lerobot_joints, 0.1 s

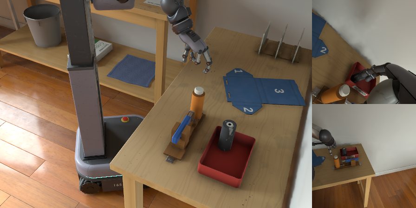R joints 139 -9 -66 141 -65 42 78, 286 -426 217, 0 -1 -100, 68 -73 0, 70, tips 13 -2 105, 20 81 105, 5 81 106, -8 34 55. Torso joints 804. Base. Camera 37 -1233 773, 12 74 -66, 99 -13 3
{"j1.pos": 138.6, "j2.pos": -9.0, "j3.pos": -66.2, "j4.pos": 140.6, "j5.pos": -64.7, "j6.pos": 41.9, "j7.pos": 77.6, "grip.pos": 87, "thumb_x.pos": 12.5, "thumb_y.pos": -2.0, "thumb_z.pos": 104.6, "index_x.pos": 19.8, "index_y.pos": 80.6, "index_z.pos": 105.3, "middle_x.pos": 5.4, "middle_y.pos": 80.6, "middle_z.pos": 105.7, "ring_x.pos": -8.3, "ring_y.pos": 34.0, "ring_z.pos": 54.7, "t1.pos": 804.5, "forward.pos": 0.0, "left.pos": 0.0, "turn_left.pos": 0.0}

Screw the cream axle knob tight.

{"j1.pos": 141.5, "j2.pos": -11.6, "j3.pos": -67.3, "j4.pos": 142.4, "j5.pos": -68.9, "j6.pos": 41.0, "j7.pos": 80.1, "grip.pos": 88, "thumb_x.pos": 12.0, "thumb_y.pos": -2.6, "thumb_z.pos": 104.0, "index_x.pos": 19.8, "index_y.pos": 81.2, "index_z.pos": 105.8, "middle_x.pos": 5.5, "middle_y.pos": 80.8, "middle_z.pos": 105.7, "ring_x.pos": -8.3, "ring_y.pos": 34.0, "ring_z.pos": 54.9, "t1.pos": 804.3, "forward.pos": 0.0, "left.pos": 0.0, "turn_left.pos": 0.0}
